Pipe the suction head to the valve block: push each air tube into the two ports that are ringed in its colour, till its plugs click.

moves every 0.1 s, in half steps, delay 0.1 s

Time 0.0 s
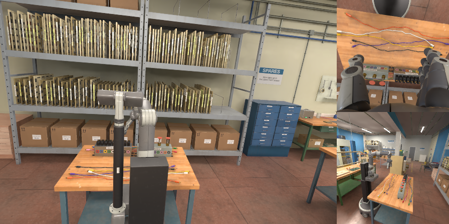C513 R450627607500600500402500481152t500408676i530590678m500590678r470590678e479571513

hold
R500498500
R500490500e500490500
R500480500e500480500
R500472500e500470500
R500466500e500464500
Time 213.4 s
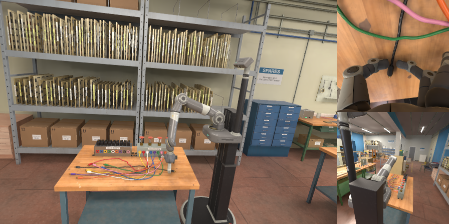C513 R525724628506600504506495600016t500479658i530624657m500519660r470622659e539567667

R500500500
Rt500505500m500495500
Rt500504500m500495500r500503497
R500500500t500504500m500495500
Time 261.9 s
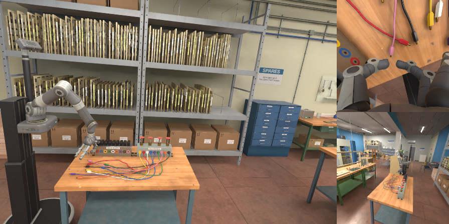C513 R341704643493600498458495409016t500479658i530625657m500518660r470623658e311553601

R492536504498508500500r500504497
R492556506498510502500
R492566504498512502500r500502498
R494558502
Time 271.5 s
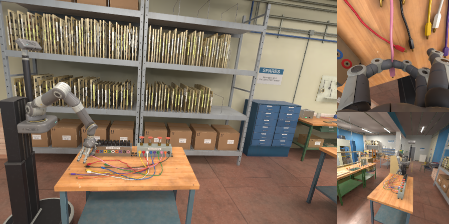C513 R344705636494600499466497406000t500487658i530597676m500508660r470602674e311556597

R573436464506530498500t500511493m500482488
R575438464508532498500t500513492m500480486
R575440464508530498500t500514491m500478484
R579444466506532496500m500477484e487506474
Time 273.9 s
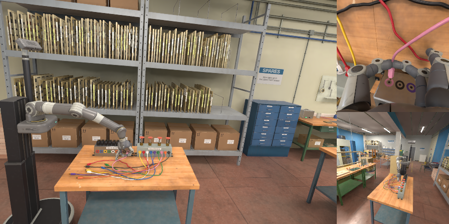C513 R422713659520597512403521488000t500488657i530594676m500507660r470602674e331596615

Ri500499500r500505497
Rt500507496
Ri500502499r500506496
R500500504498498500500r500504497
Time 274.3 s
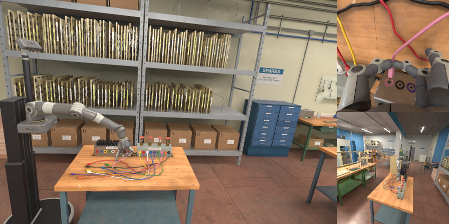C513 R422713659520597512403521488000t500487658i530593677m500507660r470604673e331596615

R502500512494496498500
R504500516492496498500
R504500518492496496500
R504500516492496496500
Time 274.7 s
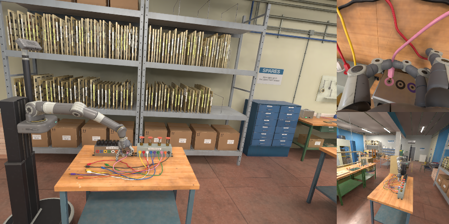C513 R422713662521597508404522485000t500487658i530594676m500507660r470602674e331595618

R504500514492496496500
R502500514i500501500
R500500512
R500500508
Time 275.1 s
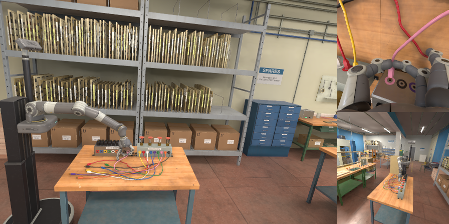C513 R423713665523597505405524482000t500487658i530594676m500507660r470602674e332594623

R500500508
R498500508
R498500508
R500500506
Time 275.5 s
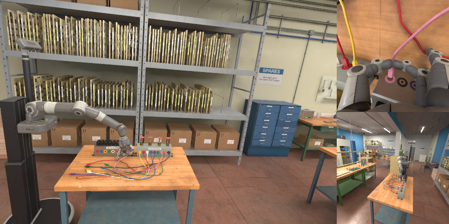C513 R422713667523597505405524482000t500487658i530595676m500507660r470602674e332594624

R500500506
Rt500508495m500488492r500506496
Rt500509495m500485491
Rt500511494m500483489
R498498508498500500500t500513492m500480486
R498498516496502498500t500514491m500478484
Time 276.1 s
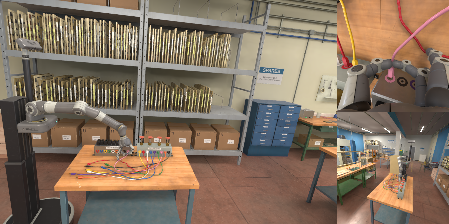C513 R422713667523597505405524482000t500488658i530595676m500507660r470603674e332595624

R495498522496502498500t500514491m500477484
R495498526
R495498528t500514491
R495500532
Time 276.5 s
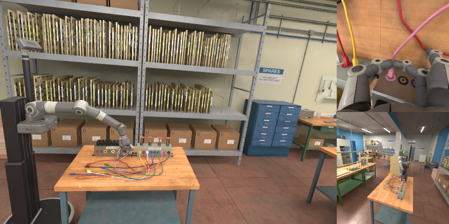C513 R422713669524597502405524482000t500488658i530595676m500507660r470603674e332593627

R493500538
R491502546
R493500542
R493498542
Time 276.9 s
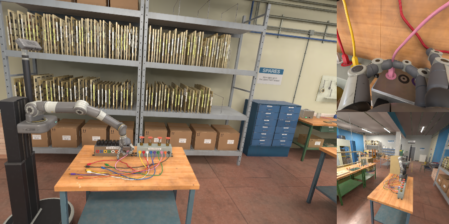C513 R422713670524597501405524483000t500488658i530595676m500507660r470603674e332594629

R493498534
R496498522
R496498512
R498498504
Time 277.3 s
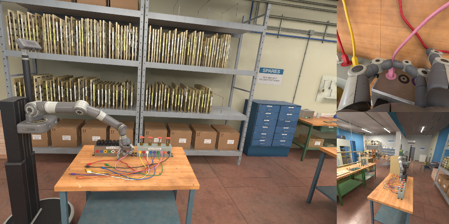C513 R422713670524597502405524483000t500488658i530595676m500507660r470603674e332594628

R498498498
R498498498
R500498496
R500498496
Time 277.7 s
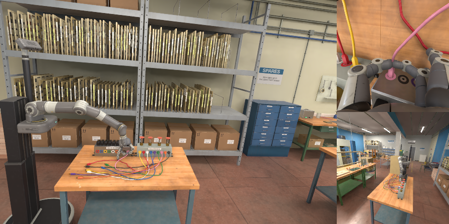C513 R422713670524597502405524482000t500488658i530595676m500507660r470603674e332594627

R500498496498502500500t500513492i500499500m500479486
Rt500511493m500482488
R500498496500500500500t500512492m500480487r500505497
R500498496t500514491m500478485
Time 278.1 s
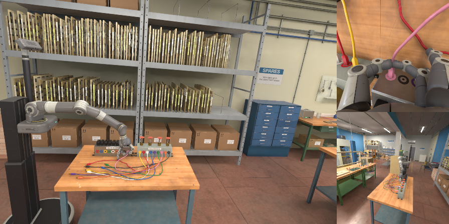C513 R422713669524597502404524483000t500488658i530594676m500507660r470603674e332594628

R500498496i500501500m500477484
R500498498m500478484r500503498
R500498500t500508494i500510496m500486490r500506496
R498498502t500498499i500517491m500501497r500510493
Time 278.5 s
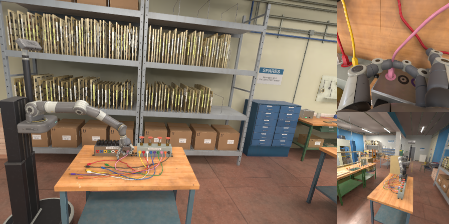C513 R422713669524597502404524483000t500488658i530595676m500507660r470607671e332594627

R498500504t500492500i500525484m500511500r500516487
R498494502t500491500i500520486m500512500
R494478492t500492500i500513490m500510500
R493460478500498500500t500496500i500506495m500504500r500508493
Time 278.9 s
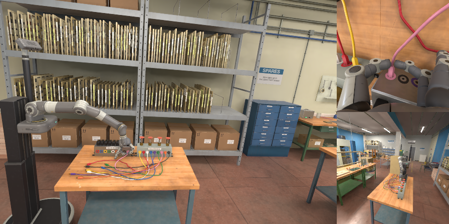C513 R422713670524597502404524483010t500482658i530619662m500515660r470618663e332593628

R487454470500494502500t500499500r500505496
R477458465500490502500m500499500r500505496
R463474467500480504500r500501499
R453488467500472506500t500501500m500499500
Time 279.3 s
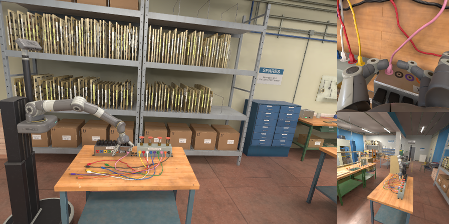C513 R419704664524597502405524479018t500478658i530624658m500520660r470624657e330584621

R447494465500468508500r500501499
R445496465500464508500
R443496463500464508500
R443496463500464508500
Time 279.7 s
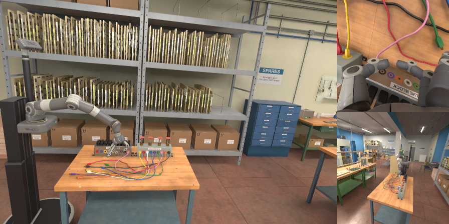C513 R407702656518598507412519456016t500479658i530624658m500519660r470623659e326578608

R443496465498464508500
R443498465498464508500
R443496465496466508500
R443496465496466508500
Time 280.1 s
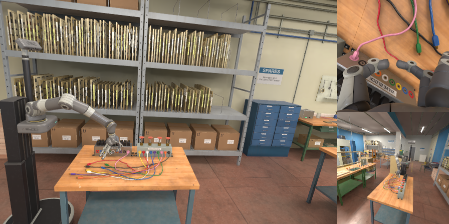C513 R394701648511599510427515433016t500479658i530624658m500519660r470623659e320576596

R443496465496464508500
R443496465496464508500
R443496465496466506500
R443496465496466506500
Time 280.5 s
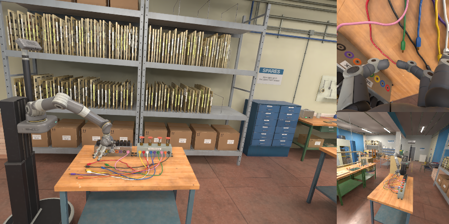C513 R381700640504600508447509415016t500479658i530624658m500519660r470623659e315573587

R441496464494464506500
R443496467494464506500e473492467
R443496467494466506500
R441498464494466504500
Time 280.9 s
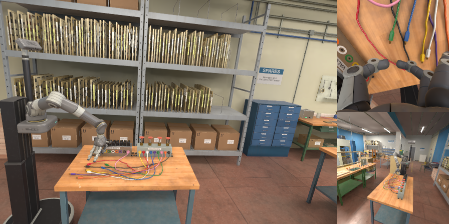C513 R368699633499600504472504404016t500479658i530624658m500519660r470623659e309570579

R441498464494464504500
R443496465494466504500
R443496467494466504500
R447496471494468502500e471488477
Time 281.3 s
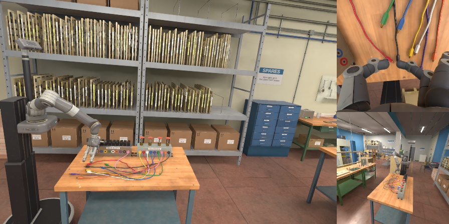C513 R356698625496600499499499400016t500479658i530624658m500519660r470623659e302567573

R459496475494476502500
R472498483496484502500
R486500494498492502500
R496500498
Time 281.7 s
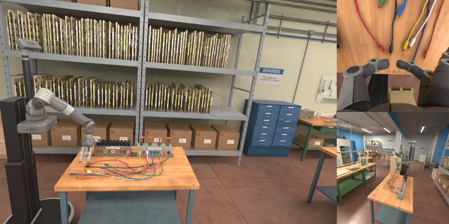C513 R346698619496600494518495402016t500479658i530624658m500519660r470623659e297564570

hold
hold
R510524502
R520550503
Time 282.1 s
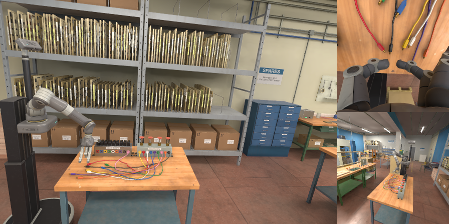C513 R346698619496600494519495402016t500479658i530624658m500519660r470623659e296564570

R528572503502502500500e534564499
R530584505e536576499
R518580502
R508566502
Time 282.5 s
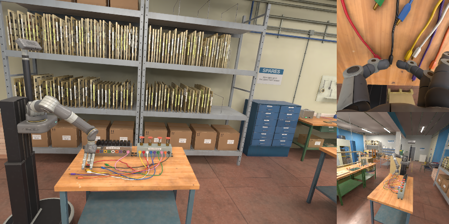C513 R351714619495600495518496402016t500479658i530624658m500519660r470623659e304577570

R502546500
R500530500
R500514500
hold
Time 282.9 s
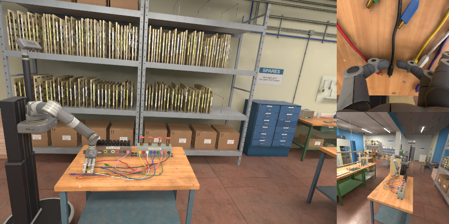C513 R352724620495600495518496402016t500479658i530624658m500519660r470623659e308585571

hold
Rt500504500m500496500
Rm500495500
R500502500t500504500m500495500
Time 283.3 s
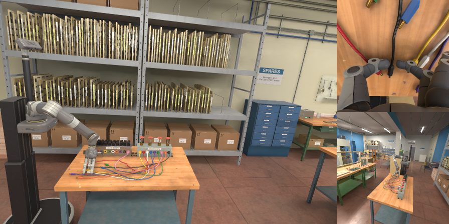C513 R352724620495600495518496402012t500481658i530624658m500517660r470623659e308585571

Rt500504500m500495500
R500500500m500495500
Rt500503500m500495500
Rt500504500m500495500
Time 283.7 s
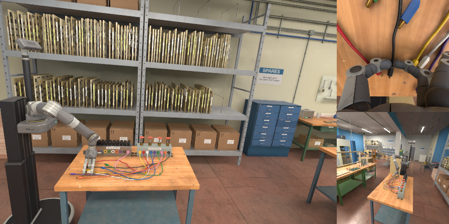C513 R352724620495600495518496402002t500485658i530624658m500511660r470623659e308586571

Rt500504500m500495500
Rt500505500m500494500
Rt500501499m500498498
Rt500507496i500499501m500489493r500499500
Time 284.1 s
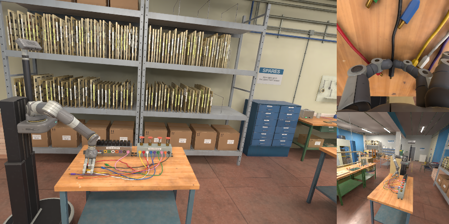C513 R352724620495600495518496402000t500487659i530624658m500509662r470623659e308585571

Rt500512492i500495504m500480487r500496503
Rt500516489i500491507m500475482r500493506
Rt500516490i500492506r500494505
R500502500i500492506r500495504
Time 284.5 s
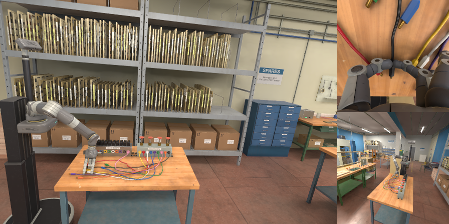C513 R352724619496600495518496402000t500487659i530618662m500509661r470615665e308585571

Ri500492506r500495503
R500498502r500495503
R500480502i500492506e490492492
R498464502i500492505r500498501
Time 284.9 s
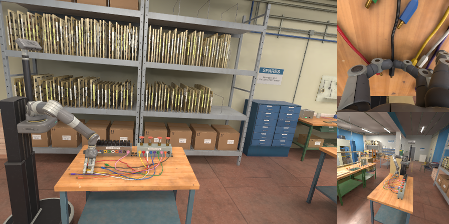C513 R352723619496600494518494402000t500487659i530613666m500509661r470608670e308585572

R500456500i500492505
R500458500i500493504
R500476500i500493504
hold
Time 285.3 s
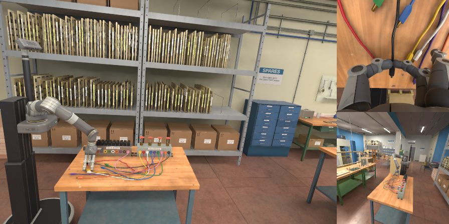C513 R352714620496600495518495402000t500487659i530604672m500509661r470602674e305579571

Ri500496502
Ri500497501
hold
R502492500500502500500i500497501
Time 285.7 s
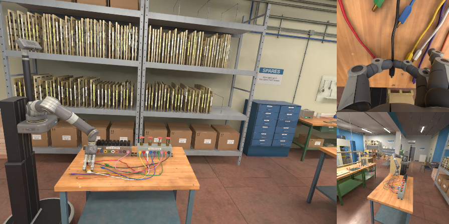C513 R352714620495600495518496402000t500487659i530598675m500509661r470602674e305578571

R506468500502506500500i500497501
R514448498502510500500e484470496
R530442497504522500500e486474498
R544444497506534500500
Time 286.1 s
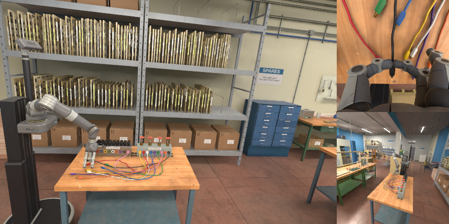C513 R354706620495600496512497401000t500487659i530595676m500509661r470602674e303574571

R550448497506536500500
R550452497506536500500
R550454495508536498500
R550454495508536498500
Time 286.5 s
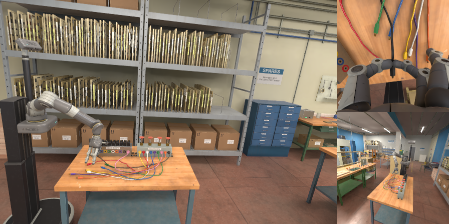C513 R365695619495600502484502401000t500487659i530595676m500509661r470602674e302569572

R550454495506536498500
R548458501506536496500
R548464503506536496500
R550472505506536496500
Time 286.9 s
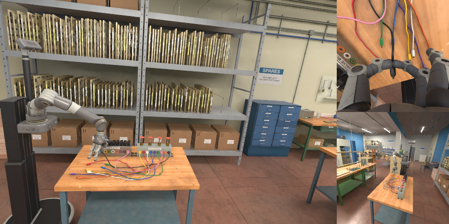C513 R376686619499600509457507410000t500487659i530595676m500509661r470602674e302566574

R552484511504536494500
R552494517504536494500
R553504523504536494500e523512521
R553514527504536494500
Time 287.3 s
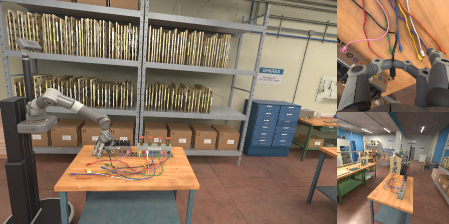C513 R388682622505599512434512426000t500487659i530595676m500509661r470602674e305565578

R553526533504536494500
R555534539504538494500
R557544543502538492500
R557548547502536492500
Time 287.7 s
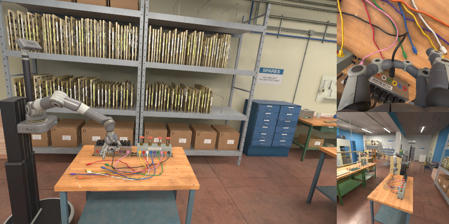C513 R400689629512598513416517448000t500487659i530595676m500509661r470602674e313570585

R555554551502536492500
R553556557500534492500
R540556571500530492500
R526554579500526494500
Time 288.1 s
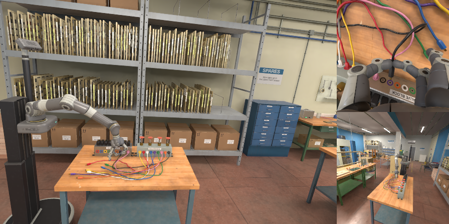C513 R412701641519598510406521472000t500487659i530595676m500509661r470602674e322578599

R512546576498518494500
R500536568498510496500
R495526556500504498500
R495518540500502498500
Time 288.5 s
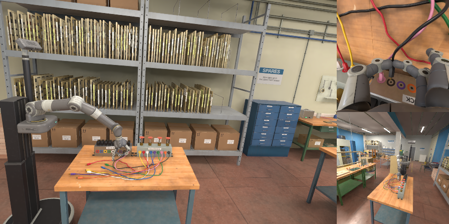C513 R414710657523597507404524484000t500487659i530595676m500509661r470602674e328583615

R497510520
hold
hold
hold
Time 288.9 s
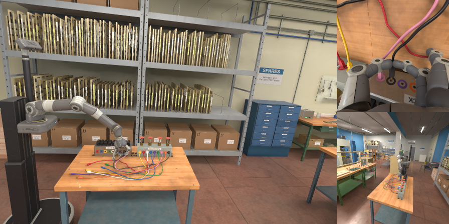C513 R414712661524597507404525485000t500487659i530595676m500509661r470602674e329584619

hold
R500500504496502500500
R498502506492504500500
R498502510492504500500
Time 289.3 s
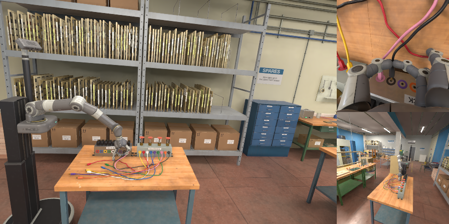C513 R414712662524597505404524485000t500487659i530595676m500509661r470602674e330584620

R500502510492504500500
R500502506490506498500
R500502508492504498500
R498500508496502500500
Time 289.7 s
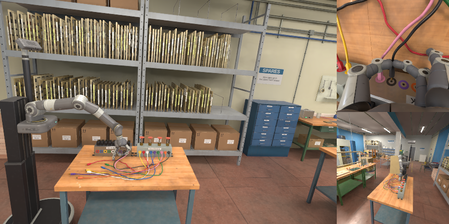C513 R414713663525597498404524487000t500487659i530595676m500509661r470602674e330583627

R498500508
R500500508
R500500510
R498500510
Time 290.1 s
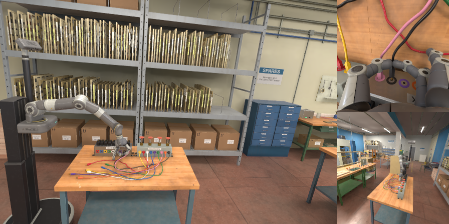C513 R414713665525597496404524488000t500487659i530595676m500509661r470602674e330583630

R498498508
hold
R500500504
hold
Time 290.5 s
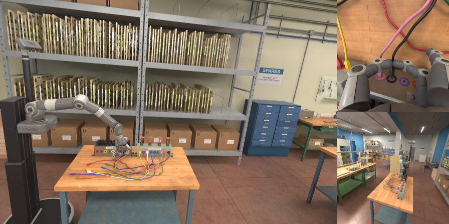C513 R413713666525597496404524487000t500487659i530595676m500509661r470602674e330583631

hold
R496494510506498500500
R494488516510496500500
R495490522t500514491m500477485
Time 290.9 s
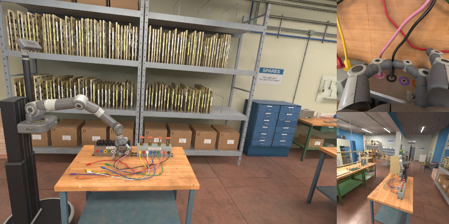C513 R413712666525597499404524487000t500487659i530595676m500509661r470602674e330583630

R495496526t500512492i500502499m500480487r500507495
R495500530i500504498m500479486r500508495
R495500534t500513491
R493500540m500478485
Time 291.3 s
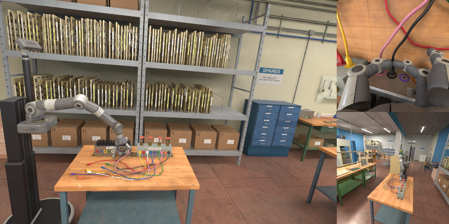C513 R413711669525597500404524487000t500487659i530597675m500509661r470604673e330582629

R491498542t500514491m500477485
R491498542i500500501m500476484
R491498540t500515490i500499501m500476483
R493498530i500498501m500475482r500503498
